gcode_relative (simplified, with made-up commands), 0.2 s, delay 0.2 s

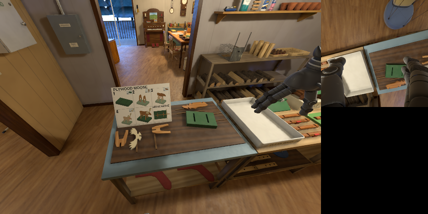R 580 -443 367, -1 0 -100, 0 100 0, 152, tips 0 -92 177, 15 90 178, -15 90 178. Base. Head 9 41. Camera 140 3 699, 74 12 -66, 16 -99 -1

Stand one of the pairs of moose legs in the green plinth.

G91 G1 X-6.3 Y5.5 Z4.9 A-0.2 B-0.2 C0.0 S152.3
M100 (base) -0.2 0.7 0.0
